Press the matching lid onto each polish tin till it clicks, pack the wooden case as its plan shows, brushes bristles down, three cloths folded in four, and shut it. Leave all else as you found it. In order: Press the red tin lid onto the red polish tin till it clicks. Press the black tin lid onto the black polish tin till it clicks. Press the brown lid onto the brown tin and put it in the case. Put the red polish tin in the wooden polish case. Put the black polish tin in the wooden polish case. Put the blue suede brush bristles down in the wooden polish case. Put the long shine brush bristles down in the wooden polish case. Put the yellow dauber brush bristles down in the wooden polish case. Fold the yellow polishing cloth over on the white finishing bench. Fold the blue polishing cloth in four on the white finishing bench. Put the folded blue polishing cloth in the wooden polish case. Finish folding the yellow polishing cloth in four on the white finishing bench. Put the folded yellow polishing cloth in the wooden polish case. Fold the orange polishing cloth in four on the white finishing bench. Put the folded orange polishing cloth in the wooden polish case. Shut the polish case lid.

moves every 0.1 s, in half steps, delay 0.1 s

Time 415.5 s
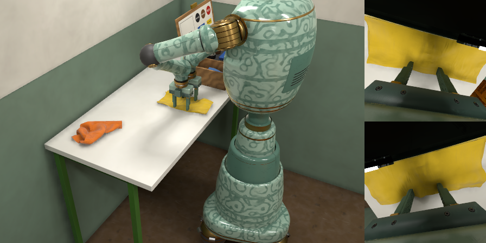C535 R509769688500600501410499543059e569691720 L499769665500600500591500458059e469673614

hold
hold
R502506501498500499496 L500506500502500501495
hold
hold
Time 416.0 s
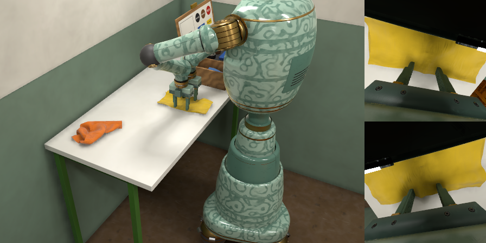C535 R509769688500600501410500543055e569691720 L499769665500600500591500458055e469673614

hold
R502506501500500500496 L498506499500500500496
hold
R502506501500500500495 L498504499499500502496
L498506499
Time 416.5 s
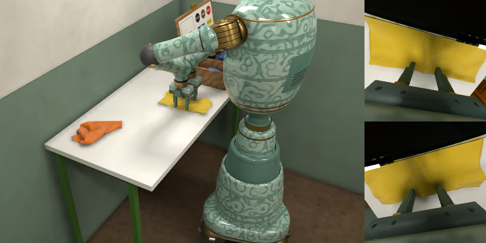C535 R509769688500600501410499543047e570691720 L499769665500600500591500458047e469673614

R502508501498500499497 L498506499500500500496
hold
R502506501500500500495 L498506499502500501495
hold
